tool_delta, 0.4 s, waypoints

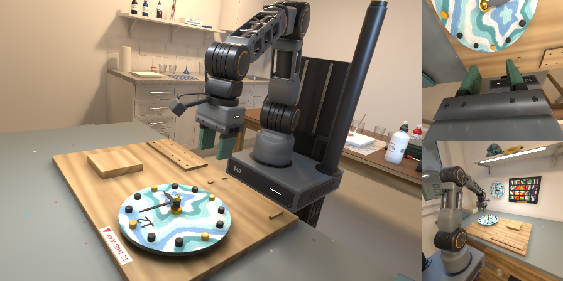R 37 213 554, 0 100 0, -65 0 76, 50. Base. Camera 393, 4 33 94, 99 -12 0

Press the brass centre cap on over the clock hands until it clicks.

done
